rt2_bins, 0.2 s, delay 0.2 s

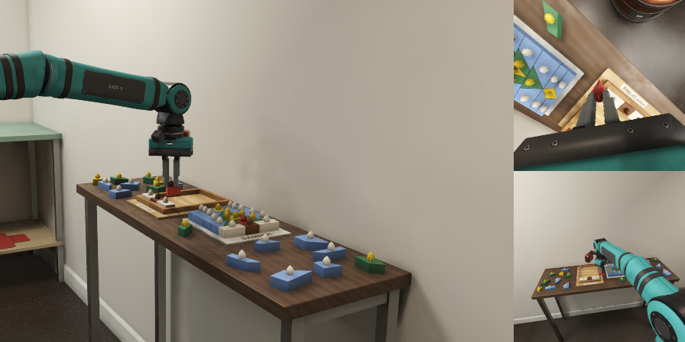R 661 296 99, 0 -1 -100, -92 39 0, 14. Camera 312 -1240 437, 35 92 -19, 93 -36 3

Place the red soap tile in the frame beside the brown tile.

0 131 144 127 128 129 62 238
